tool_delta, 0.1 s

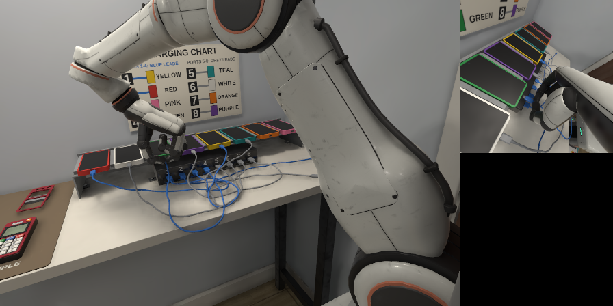R -197 271 655, -8 100 3, 92 7 38, 0, tips 25 57 155, 27 75 157, 9 64 88, -15 61 78, -31 60 71. Base. Camera 343, -2 36 93, 100 7 0

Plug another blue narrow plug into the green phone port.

R504500501498500501501t501510495i501491495m500500500r500500500l500501499 B500500500
